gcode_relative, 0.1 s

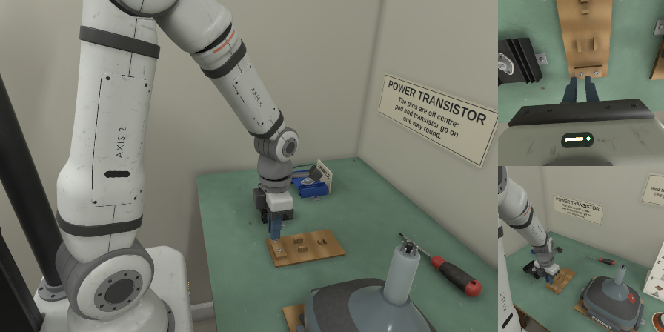R 379 152 812, 0 -1 -100, -4 -100 1, 15. Camera 189 -386 1285, 21 86 -47, 97 -24 -1

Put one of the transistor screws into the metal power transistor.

G91 G1 X0.9 Y-0.3 Z-5.3
